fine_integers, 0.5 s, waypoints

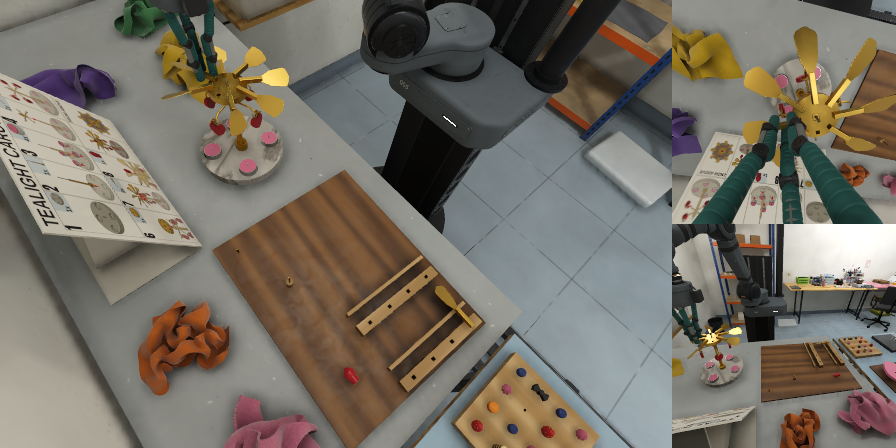R 490 -255 213, 0 1 -100, -79 61 0, 14. Base. Camera 708 310 700, -35 -29 -89, -75 66 8
48976,-25542,21293,-13834,28126,83,1445,0,0,0

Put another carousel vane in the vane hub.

48983,-25549,21280,-13844,28136,73,2979,0,-4,0
